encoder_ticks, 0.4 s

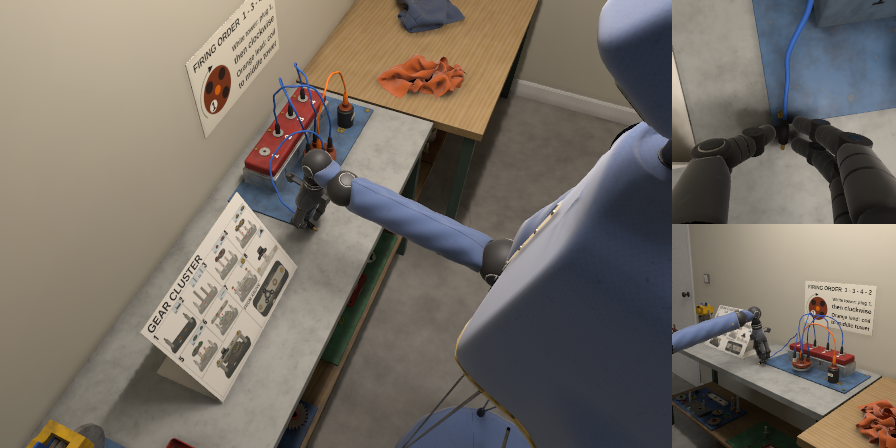R joints 16 -2 -20 88 16 -94 84, 789 -41 823, 17 3 -98, 17 -99 0, 20, tips 0 -22 176, 15 20 178, -15 21 178. Torso joints 923. Base. Camera 3 592 2148, 43 -41 -80, -69 -72 -1
2225,2022,1822,3054,2233,977,3006,20,0,-22,176,15,20,178,-15,21,178,923,0,0,2048

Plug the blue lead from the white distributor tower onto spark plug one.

2245,2051,1748,3028,2261,989,3057,21,0,-23,176,15,21,178,-15,20,178,923,0,0,2048
